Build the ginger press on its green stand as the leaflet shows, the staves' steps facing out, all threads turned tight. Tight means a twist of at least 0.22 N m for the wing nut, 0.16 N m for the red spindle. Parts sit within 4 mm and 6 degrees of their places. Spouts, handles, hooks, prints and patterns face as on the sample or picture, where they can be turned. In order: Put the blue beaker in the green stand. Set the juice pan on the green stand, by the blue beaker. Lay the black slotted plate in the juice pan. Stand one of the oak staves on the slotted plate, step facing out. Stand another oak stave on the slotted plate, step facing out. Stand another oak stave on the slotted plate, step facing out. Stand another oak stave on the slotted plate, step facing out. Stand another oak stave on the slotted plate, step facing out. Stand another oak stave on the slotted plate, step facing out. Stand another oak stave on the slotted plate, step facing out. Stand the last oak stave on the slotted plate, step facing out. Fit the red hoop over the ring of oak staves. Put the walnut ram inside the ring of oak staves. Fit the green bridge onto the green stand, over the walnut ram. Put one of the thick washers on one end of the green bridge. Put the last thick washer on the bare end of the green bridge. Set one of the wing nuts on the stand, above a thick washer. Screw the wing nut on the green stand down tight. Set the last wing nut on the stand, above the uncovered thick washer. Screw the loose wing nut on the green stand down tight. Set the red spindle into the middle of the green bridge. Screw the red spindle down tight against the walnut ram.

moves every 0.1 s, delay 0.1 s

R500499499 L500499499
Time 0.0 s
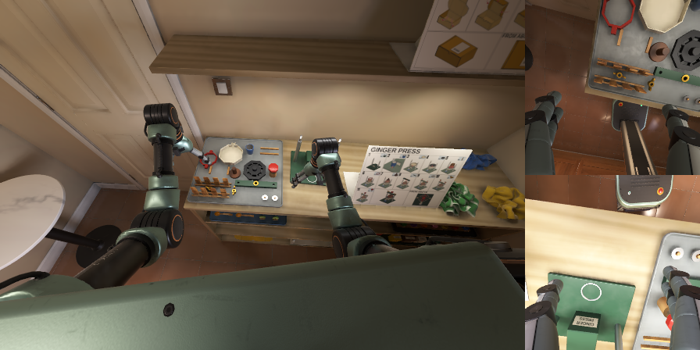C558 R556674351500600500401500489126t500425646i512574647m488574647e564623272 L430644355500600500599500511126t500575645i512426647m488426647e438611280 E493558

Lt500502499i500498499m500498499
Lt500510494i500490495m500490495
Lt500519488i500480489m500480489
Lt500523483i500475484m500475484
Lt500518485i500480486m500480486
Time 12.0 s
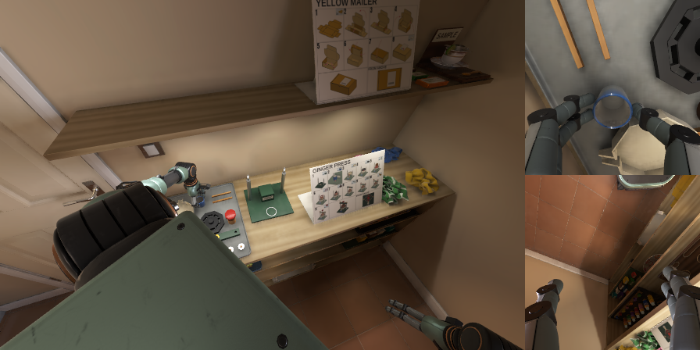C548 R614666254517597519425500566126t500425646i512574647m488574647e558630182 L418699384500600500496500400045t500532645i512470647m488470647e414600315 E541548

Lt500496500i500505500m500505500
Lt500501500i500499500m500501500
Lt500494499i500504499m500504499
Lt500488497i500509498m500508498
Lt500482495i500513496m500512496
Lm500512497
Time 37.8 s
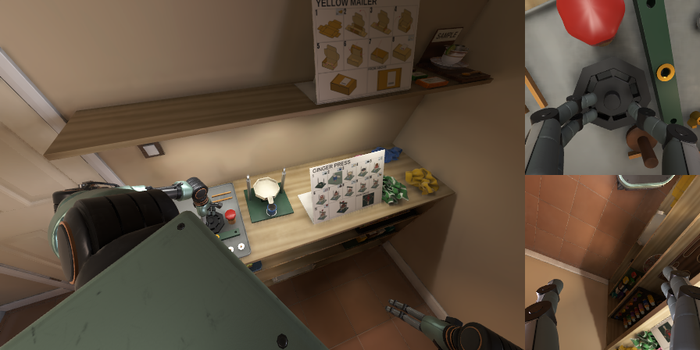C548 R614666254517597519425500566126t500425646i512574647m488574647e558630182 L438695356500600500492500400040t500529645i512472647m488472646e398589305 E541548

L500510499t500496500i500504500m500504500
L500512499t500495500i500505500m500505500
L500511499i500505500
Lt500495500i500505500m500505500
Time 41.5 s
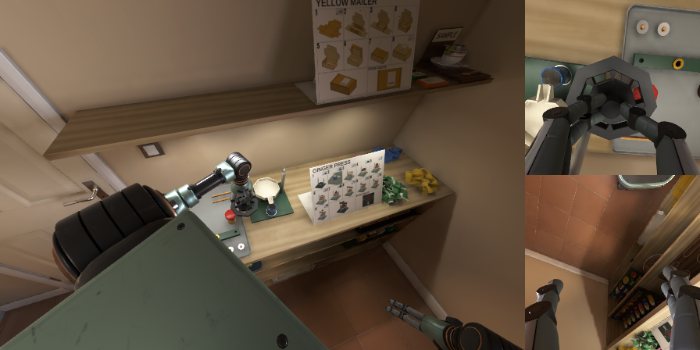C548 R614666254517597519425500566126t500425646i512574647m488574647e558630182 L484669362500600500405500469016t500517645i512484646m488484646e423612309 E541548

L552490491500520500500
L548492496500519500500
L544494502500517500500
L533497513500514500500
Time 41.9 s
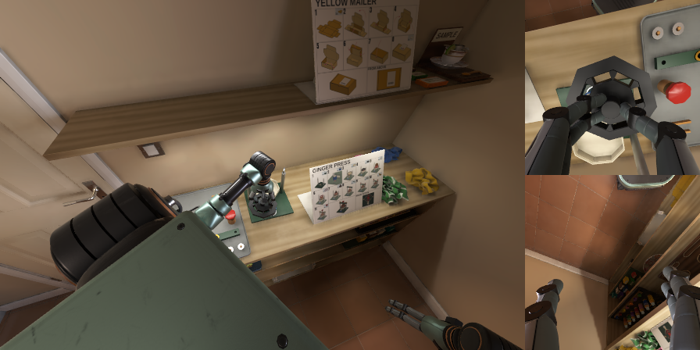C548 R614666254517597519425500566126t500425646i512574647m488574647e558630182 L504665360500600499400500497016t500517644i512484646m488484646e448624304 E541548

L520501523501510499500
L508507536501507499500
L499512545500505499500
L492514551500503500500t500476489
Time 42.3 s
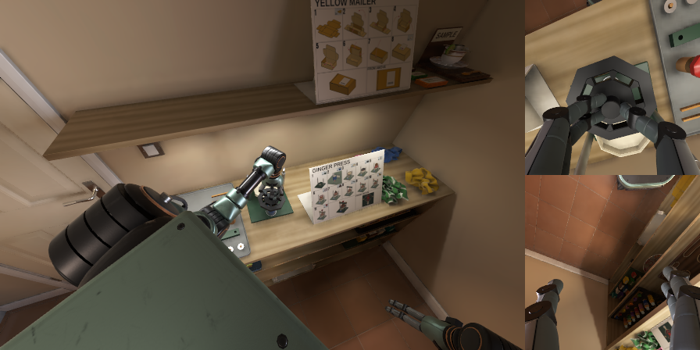C548 R614666254517597519425500566126t500425646i512574647m488574647e557630182 L512668372500600499401500511016t500517644i512484646m488484646e462623309 E541548

L489515550
L488514545501501500500
L489511535
L492508523
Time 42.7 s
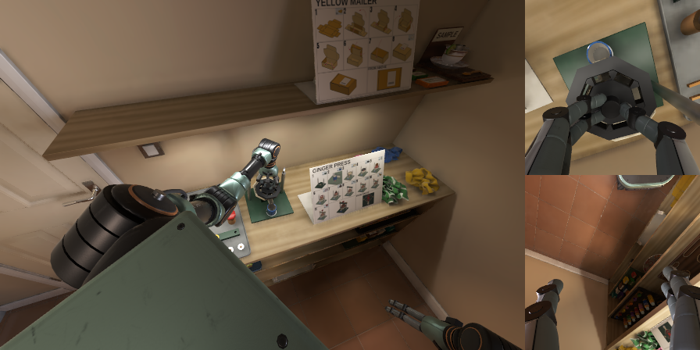C548 R614666254517597519425500566126t500425646i512574647m488574647e558630181 L508674391500600499401500513016t500517645i512484646m488484646e467614322 E541548

L495506512
L497503504
hold
hold
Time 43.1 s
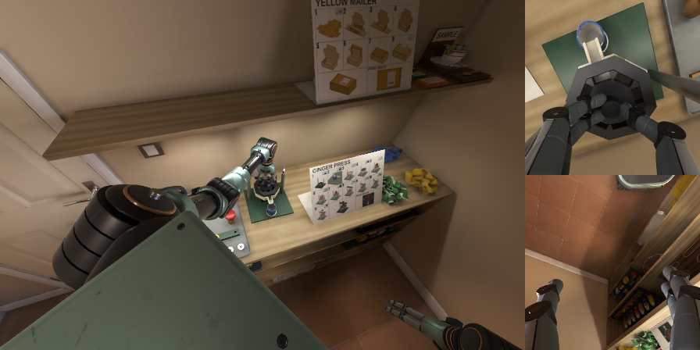C548 R614666254517597519425500566126t500425646i512574647m488574647e558630181 L507677396500600499401500513016t500517645i512484646m488484646e470610326 E541548

hold
L500500499
L500502500500499499500
L500503500500499498500
L499503499
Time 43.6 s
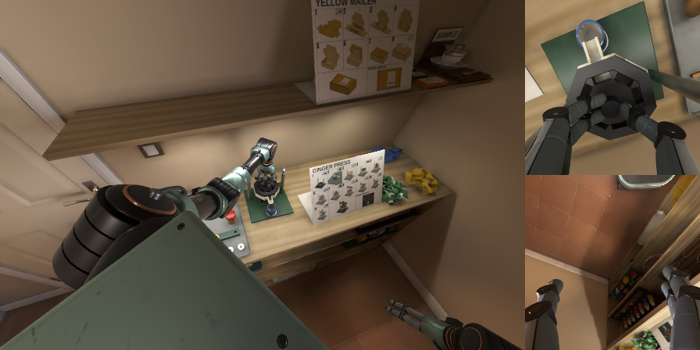C548 R614666254517597519425500566126t500425646i512574647m488574647e558630181 L507678397500600499401500513016t500517645i512484646m488484646e470610326 E541548

L499504498
L499504498
L500504499
L500504499
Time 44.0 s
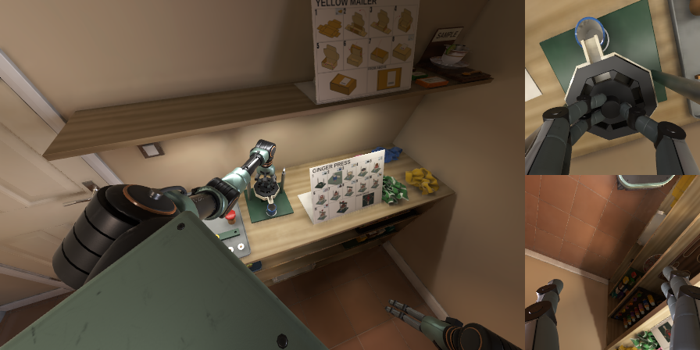C548 R614666254517597519425500566126t500425646i512574647m488574647e558630181 L507680397502600499401502512016t500517645i512484646m488484646e470610326 E541548

L500504499
L500504499i500520491m500520491
L499503499
hold
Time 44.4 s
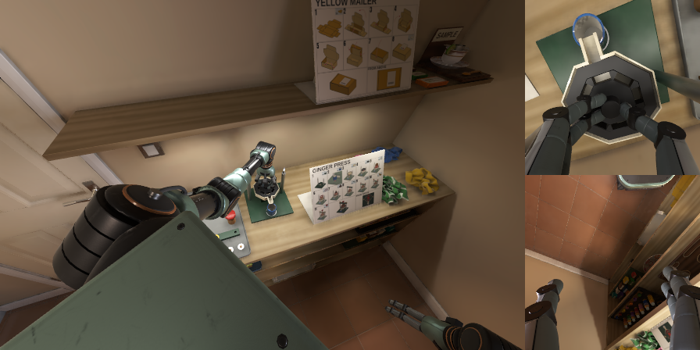C548 R614666254517597519425500566126t500425646i512574647m488574647e558630181 L507683397502600499401502512016t500517645i512484646m488484646e471609327 E541548

L499500498
hold
hold
Lt500488495i500510496m500510496
Lt500500501i500501500m500501500
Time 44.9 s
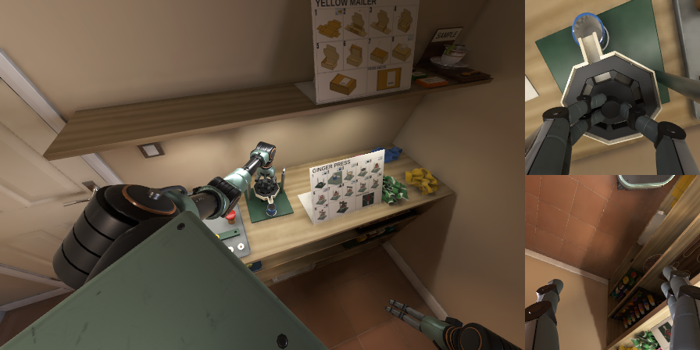C548 R614666254517597519425500566126t500425646i512574647m488574647e558630182 L507683397502600500401502512017t500517645i512484646m488483646e471609327 E541548

Lt500501500i500499500m500499500
Lt500503500i500497500m500497500
L499501499t500503499i500496500m500496500
Lt500503500i500496500
Lt500502500m500497500
Lt500502500i500498500
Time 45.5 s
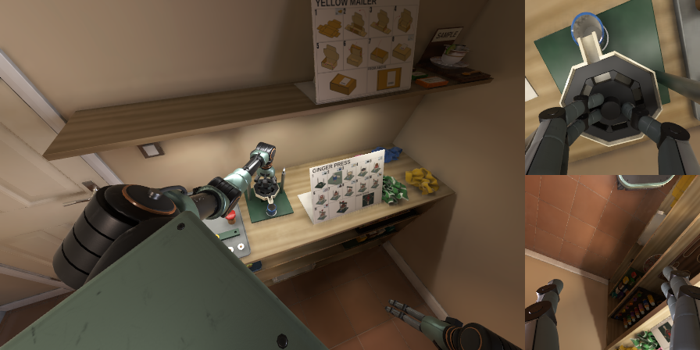C548 R614666254517597519425500566126t500425646i512574647m488574647e558630181 L507683397502600499401502512024t500521645i512480646m488480646e471609327 E541548

L500495498
L500489498i500499500
L499484497t500501500i500499500m500499500
L499483495500501500500
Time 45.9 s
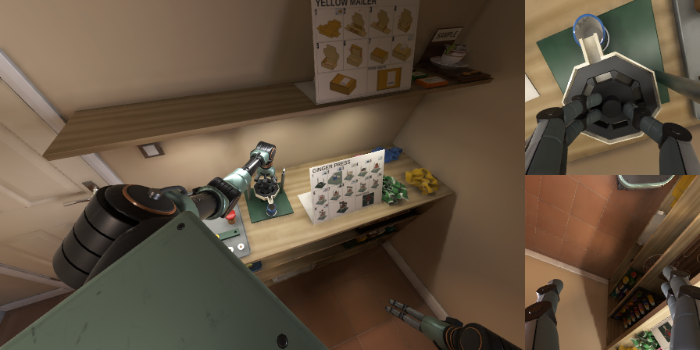C548 R614666254517597519425500566126t500425646i512574647m488574647e558630181 L507681397502600500401502512028t500523645i512478646m488478646e470610326 E541548

L499482488499503500500
L499480478499506500500
L496482466498510500500t500496501i500504500m500505500
L491486458496515501500
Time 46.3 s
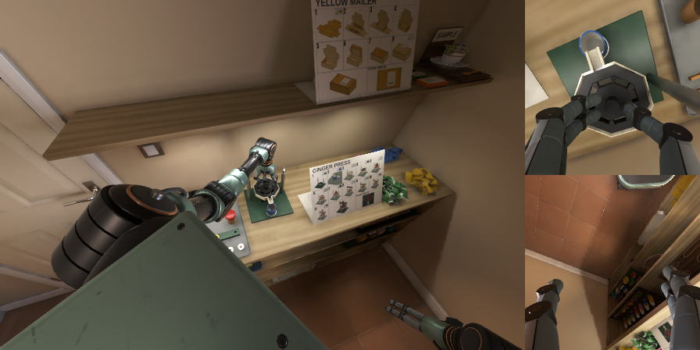C548 R614666254517597519425500566126t500425646i512574647m488574647e558630181 L507674392502600499401502516029t500523645i512478647m488477646e466613323 E541548

L482492457495518501500t500499500i500501500m500501500
L471499463496518501500t500494498i500506499m500505499
L461506470496518501500t500499500i500501500m500501500
L454510478495518502500
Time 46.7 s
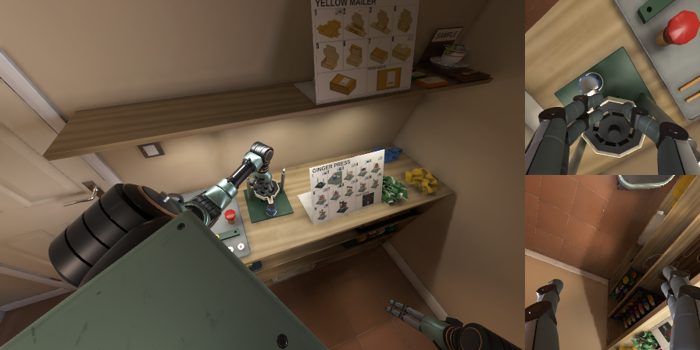C548 R614666254517597519425500566126t500425646i512574647m488574647e557630182 L500671376500600494408502539022t500520645i512481646m488481646e453619316 E541548

L450510486495518502500
L450508493496518502500
L455505498497517502500
L461503502497515502500
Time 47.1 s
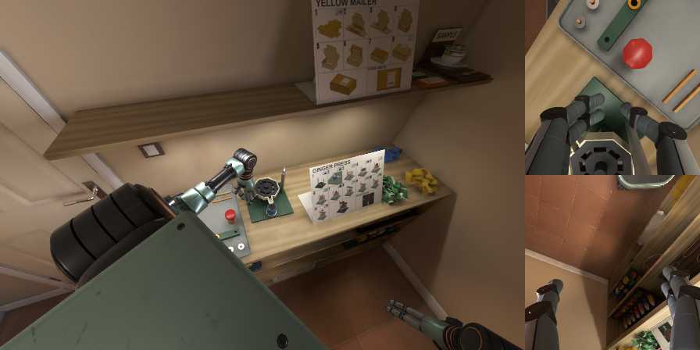C548 R614666254517597519425500566126t500425646i512574647m488574647e558630182 L480675370495599489421503561020t500519646i512482646m488482646e435616313 E541548

L469501503497512502500
L479500502498508501500
L487500500499505501500
hold
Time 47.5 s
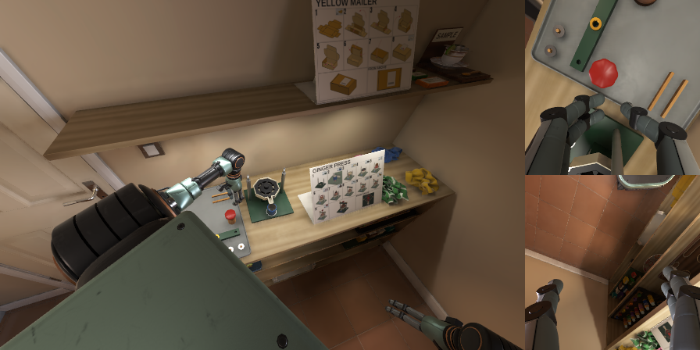C548 R614666254517597519425500566126t500425646i512574647m488574647e558630182 L467676371490599486432504574020t500519646i512482646m488482646e427611314 E541548

hold
hold
B500500501
B503496506
B508490517
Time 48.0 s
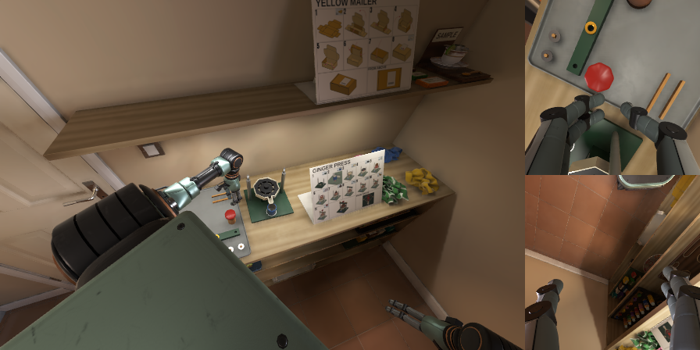C548 R614666254517597519425500566126t500425646i512574647m488574647e558630182 L466676371489598486434504575020t500519646i512482646m488482646e426610314 E541548

B515483531
B521477544
B527471555
B531466563
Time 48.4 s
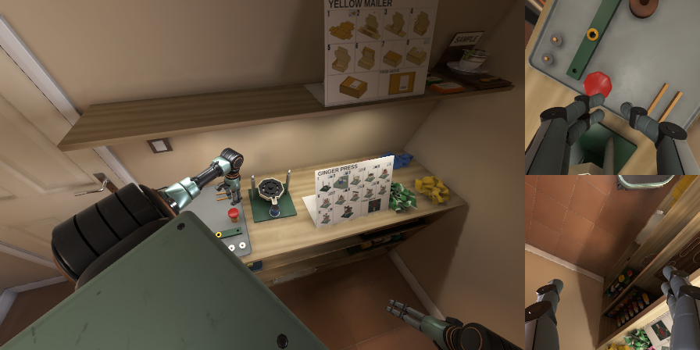C548 R615665254517597519425500566126t500425646i512574647m488574647e560630182 L467676371490599486434504575020t500519646i512482646m488482646e428610314 E541548

B535463570
B537460575
B538459579
B540458582
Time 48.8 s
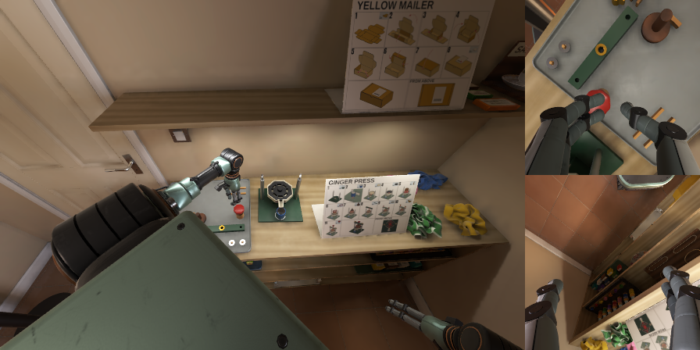C548 R614666254517597519425500566126t500425646i512574647m488574647e558630182 L466676371490598486434503575020t500519646i512482646m488482646e426610315 E541548

B539460579
B537462574
B533465568
B530468562
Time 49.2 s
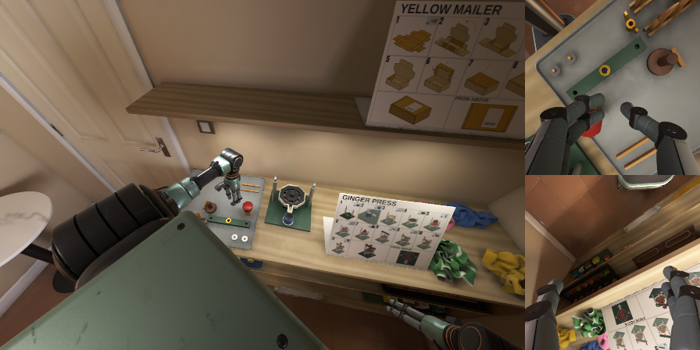C548 R614666254517597519425500566126t500425646i512574647m488574647e557630182 L465676371489598486434503575020t500519646i512482646m488482646e425610315 E541548

B524473550
B519479539
L497499499 B513485528
B506493515
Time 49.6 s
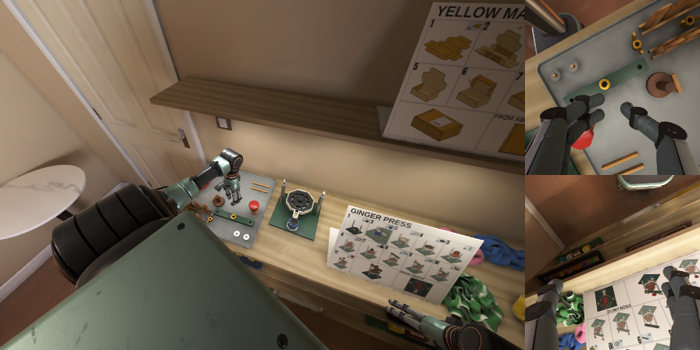C548 R614666254517597519425500566126t500425646i512574647m488574647e557630181 L465676371489598486434503575020t500519646i512482646m488482646e425610314 E541548

hold
hold
hold
hold
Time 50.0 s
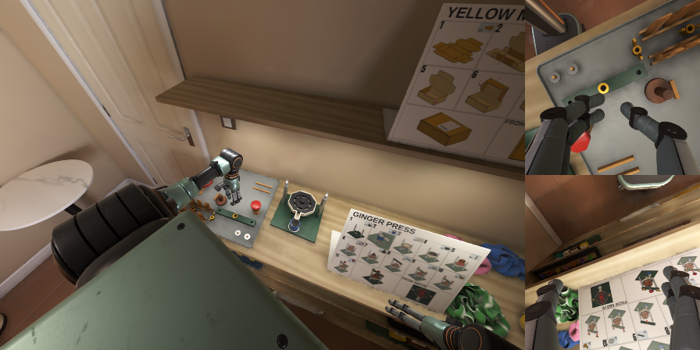C548 R614666254517597519425500566126t500425646i512574647m488574647e558630181 L465676371489598486434503575020t500519646i512482646m488482646e425610314 E541548

hold
hold
hold
hold
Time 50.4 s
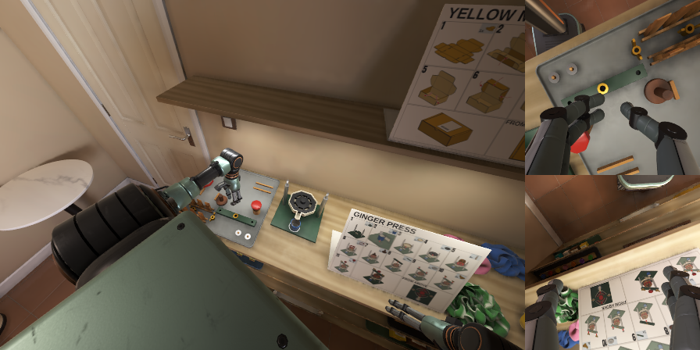C548 R614666254517597519425500566126t500425646i512574647m488574647e558630182 L466676371489598486434504575020t500519646i512482646m488482646e426610314 E541548

hold
L498492500
L497486502500502500500
L490483509499506501500
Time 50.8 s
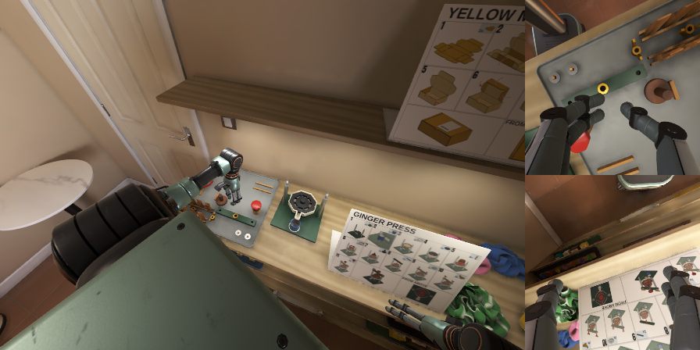C548 R614666254517597519425500566126t500425646i512574647m488574647e558630182 L466675371489598486434504575020t500519646i512482646m488482646e426610315 E541548

L482486516498509502500
L471492520498513502500
L463499518498516503500
L456503513498517503500
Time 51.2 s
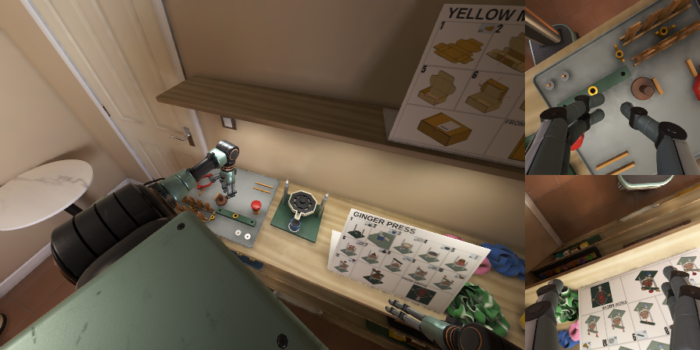C548 R614666254517597519425500566126t500425646i512574647m488574647e558630182 L458670377486598485443504582020t500519646i512482646m488482646e423605319 E541548

L452504509499518504500
L450505504499519504500
L450505502499518504500
L449505499499518504500
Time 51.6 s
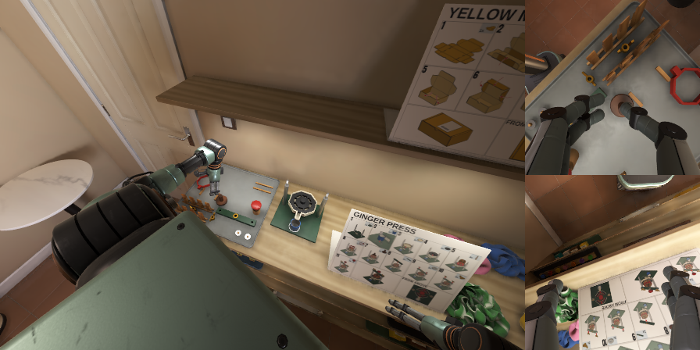C548 R614666254517597519425500566126t500425646i512574647m488574647e558630181 L439672382478597488466504594020t500519646i512482646m488482646e417599319 E541548

L451505498499518504500
L454506496499518504500
L455507494500518504500
L458507491500518505500
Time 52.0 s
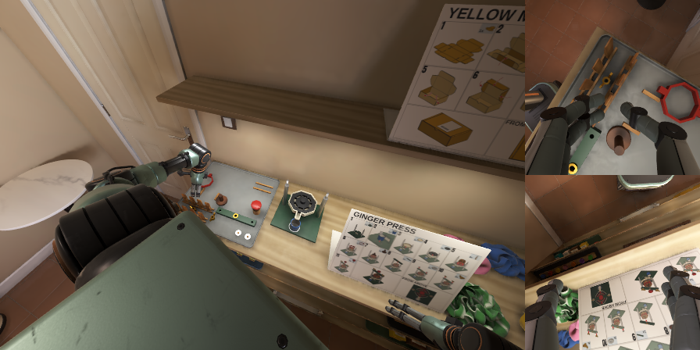C548 R614666254517597519425500566126t500425646i512574647m488574647e558630182 L419675382470595493491505599020t500519646i512482646m488482646e408590318 E541548

L462507489500518504500
L466508487500518504500
L469508486501517504500
L474509487501515503500
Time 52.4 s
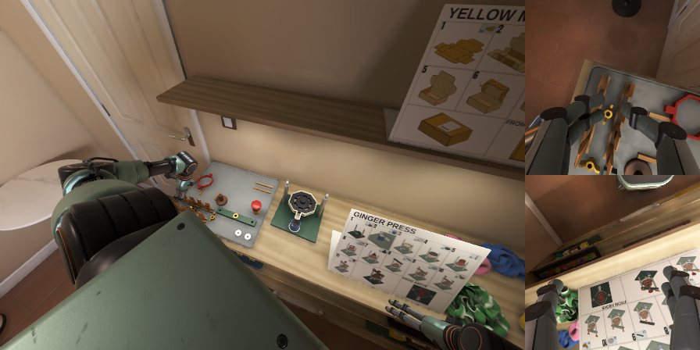C548 R614666254517597519425500566126t500425646i512574647m488574647e558630182 L403679378463593501516505599020t500519646i512482646m488482646e400579316 E541548

L480509489501512503500
L488509492500507502500
L494508495500504501500
L498505497
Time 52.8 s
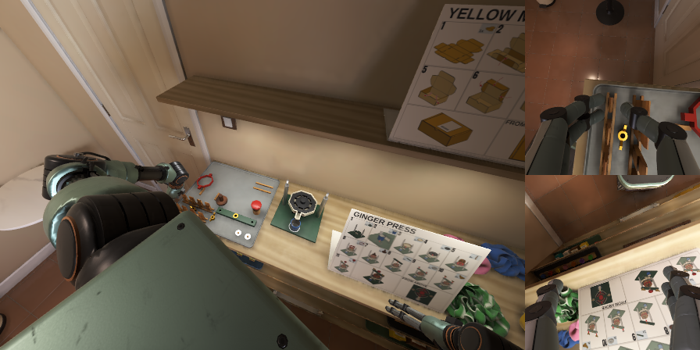C548 R614666254517597519425500566126t500425646i512574647m488574647e558630182 L394683375460591509533505594020t500519646i512482646m488482646e397575315 E541548

hold
hold
hold
L500506499
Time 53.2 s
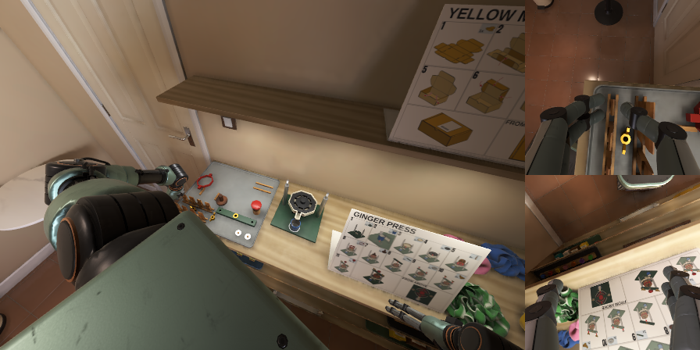C548 R614666254517597519425500566126t500425646i512574647m488574647e558630182 L393685374460591509534505594020t500519646i512482646m488482646e397577314 E541548

L500514498t500495500i500504500m500504500
L500517498
L500514498t500495500i500505500m500505500
L500509499t500495500i500505500m500505500
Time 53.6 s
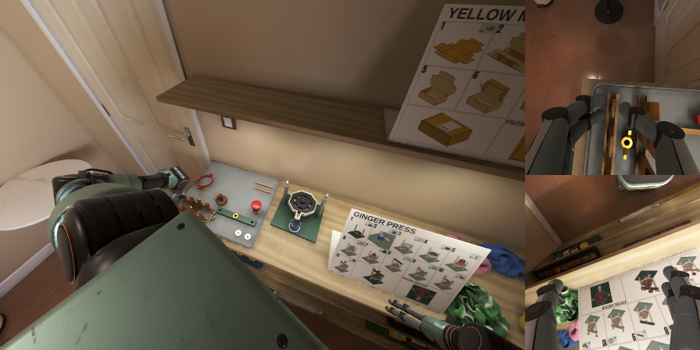C548 R614666254517597519425500566126t500425646i512574647m488574647e558630182 L393689374460591509534506594015t500516646i512484646m488484646e399585310 E541548

Lt500495500i500505500m500505500
Lt500495500i500505500m500505500
Lt500495500i500505500m500505500
Lt500499500i500502500m500502500
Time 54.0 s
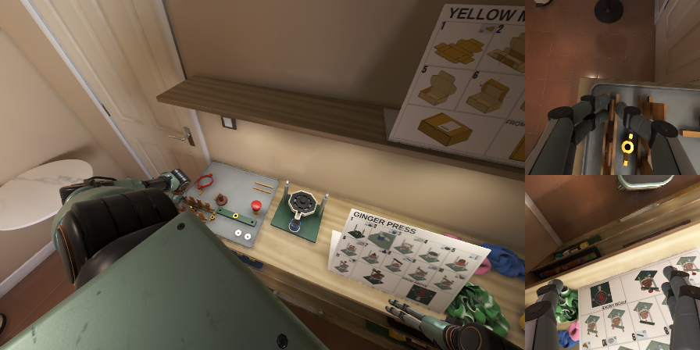C548 R614666254517597519425500566126t500425646i512574647m488574647e558630182 L393692374460591509534506594005t500511646i512489647m488489647e400589309 E541548

Lt500492496i500505497m500505497
Lt500484491i500511494m500511494
Lt500478488i500516492m500516492
L501497498t500480489
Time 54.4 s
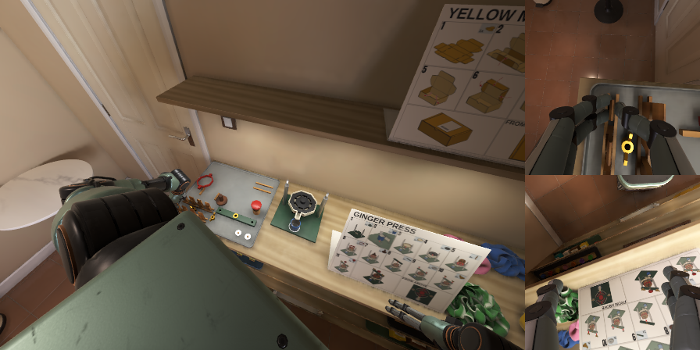C548 R614666254517597519425500566126t500425646i512574647m488574647e558630182 L393692374460591509534505594001t500509645i512491646m488491646e400589309 E541548

L501490498
L501482499
L503472502501496500500
L507466504500491500500
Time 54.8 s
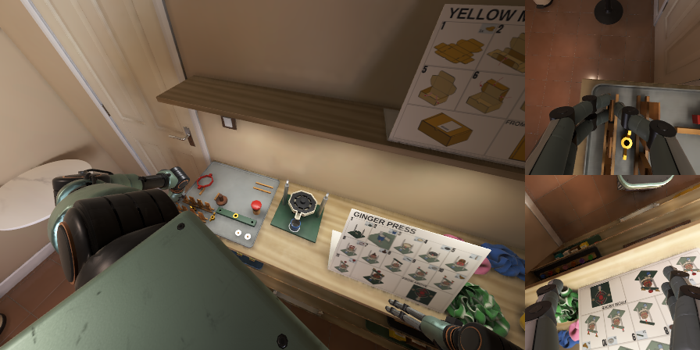C548 R614666254517597519425500566126t500425646i512574647m488574647e558630182 L393688374460591509534505594000t500508645i512491646m488491646e399584311 E541548

L512468506500485500500
L515475508500482500500
L516481510500480500500
L516484510500480500500
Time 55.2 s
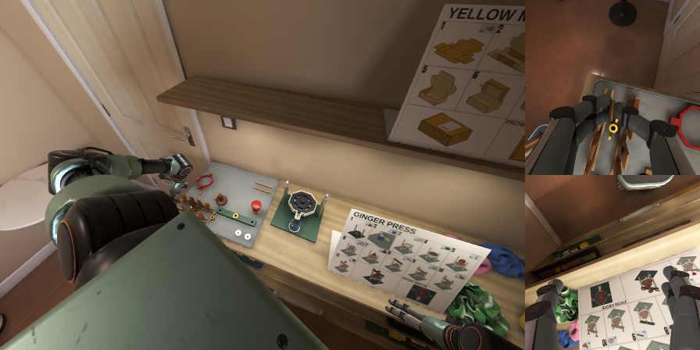C548 R614666254517597519425500566126t500425646i512574647m488574647e558630182 L398676378459591501513505599000t500508645i512491646m488491646e399573318 E541548

L516488509500480500500
L515490509500480500500
L516492509500480500500
L516493510500480500500
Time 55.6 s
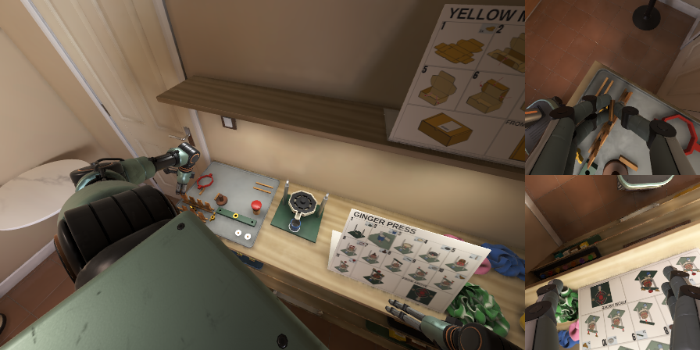C548 R614666254517597519425500566126t500425646i512574647m488574647e558630182 L405672382461591489484505599000t500508645i512491646m488491646e404584319 E541548

L516494510500480500500
L516494509500480500500
L516494508500481501500
L517494508501481501500
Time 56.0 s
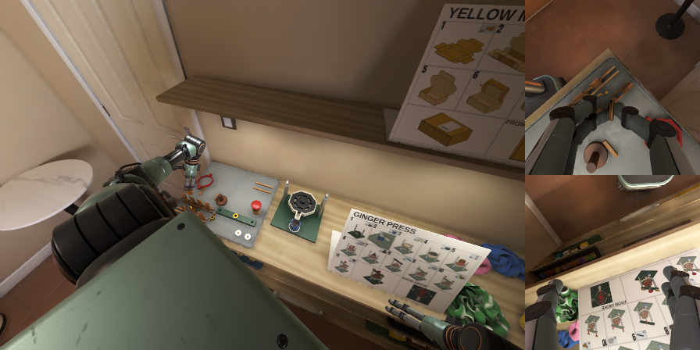C548 R614666254517597519425500566126t500425646i512574647m488574647e558630182 L411670386466591478456506590000t500508645i512491646m488491646e415593323 E541548

L518495507501481501500
L520495506500480500500
L522494504500480500500
L523494503500480500500
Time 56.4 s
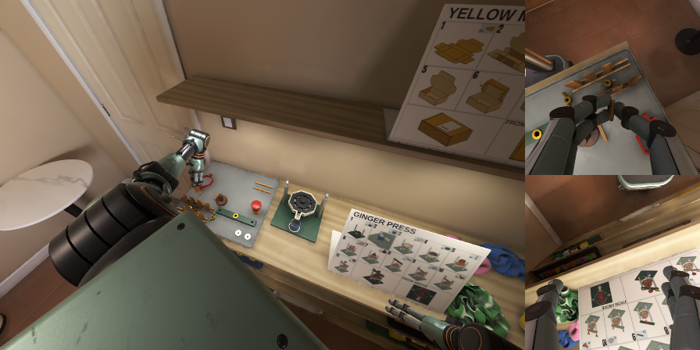C548 R614666254517597519425500566126t500425646i512574647m488574647e558630182 L419668389473591469433506574000t500508645i512491646m488491646e426596329 E541548

L524494501501480500500
L526494500501480500500
L528494498500480500500
L531493497500480500500
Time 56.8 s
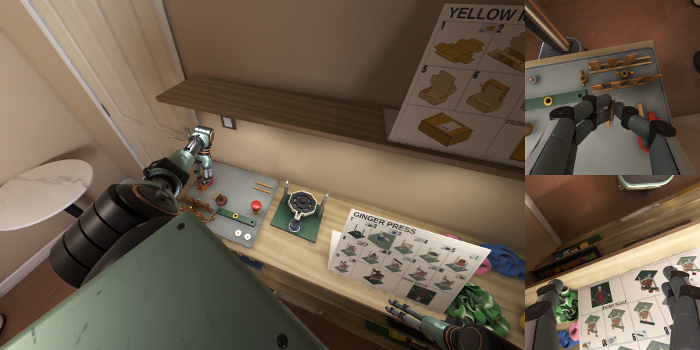C548 R614666254517597519425500566126t500425646i512574647m488574647e558630181 L430666390483591463415505552000t500508645i512491646m488491646e434596333 E541548

L533493495500480500500
L535493493500480500500
L538493490500480500500
L540493488500480500500
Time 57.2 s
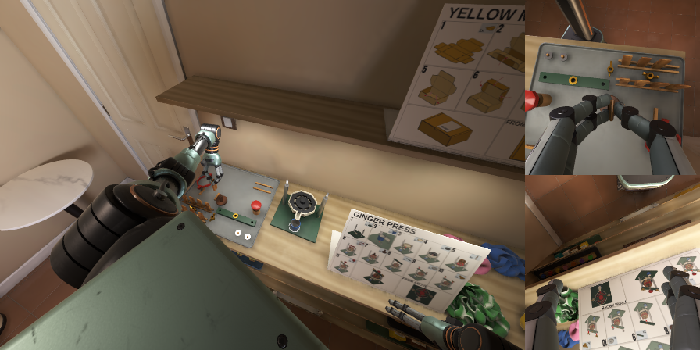C548 R614666254517597519425500566126t500425646i512574647m488574647e558630181 L444664388493591460404505526000t500508645i512491646m488491646e437597334 E541548

L544493485500480499500
L546493484500480499500
L550493481500480500500
L552492479500480500500
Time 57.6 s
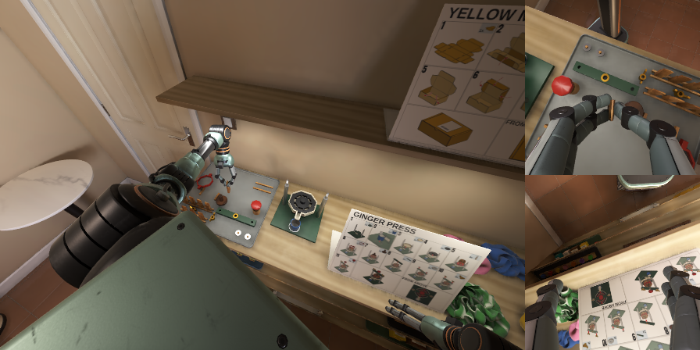C548 R614666254517597519425500566126t500425646i512574647m488574647e558630181 L463662383505591460400505498000t500508645i512491646m488491646e437600331 E541548

L553492478500480499500
L553492478499480499500
L553493479499480500500
L554492480500480500500
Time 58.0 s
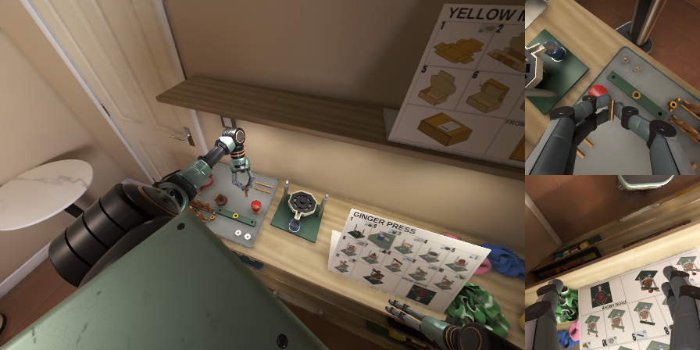C548 R614666254517597519425500566126t500425646i512574647m488574647e558630182 L485659375516591462404505471000t500508645i512491646m488491646e438606326 E541548

L554492482500480500500
L554493483500480499500
L553493484500480499500
L551493486500480500500
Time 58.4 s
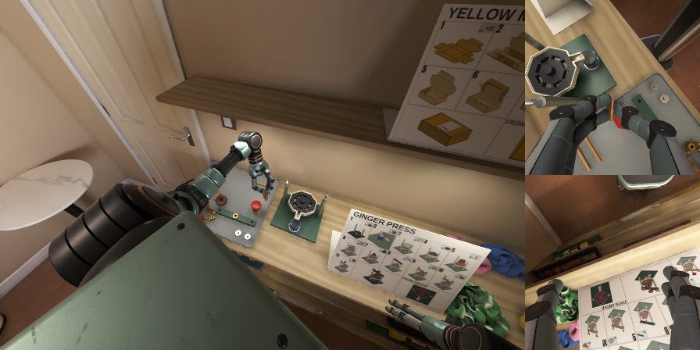C548 R614666254517597519425500566126t500425646i512574647m488574647e558630182 L507656368526591468416505445000t500508645i512491646m488491646e446612322 E541548

L552493488500479500500
L550493491500479499500
L550494497500480499500
L550495503500480500500
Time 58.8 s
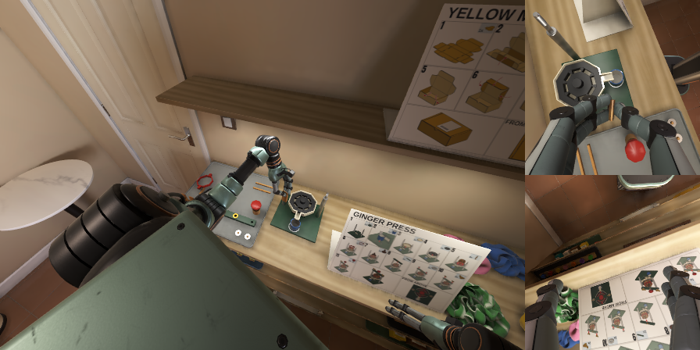C548 R614666254517597519425500566126t500425646i512574647m488574647e558630182 L529654364534591477436505423000t500508645i512491646m488491646e459618317 E541548

L549498513500482500500
L546501523500485500500
L538504531501489500500
L527505533501493500500
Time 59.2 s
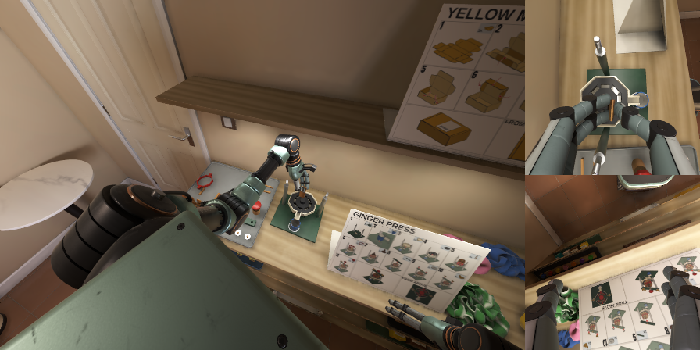C548 R614666254517597519425500566126t500425646i512574647m488574647e557630182 L549654372538591485456504410000t500508645i512491646m488491646e477616317 E541548

L516505527
L507506518
L502512508
L499518502
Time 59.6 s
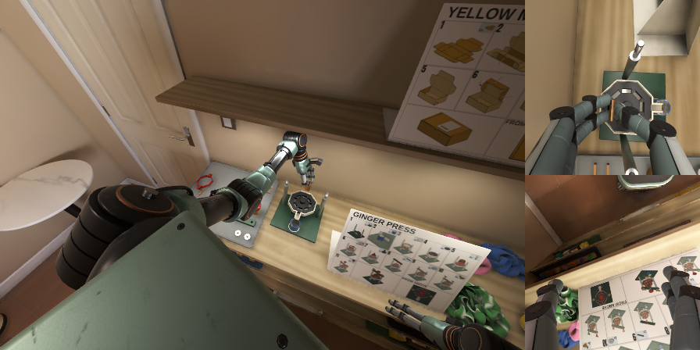C548 R614666254517597519425500566126t500425646i512574647m488574647e557630181 L556657381539591487460504409000t500508645i512491646m488491646e487608323 E541548

L499522499
L499522499
L500520499
L499516499
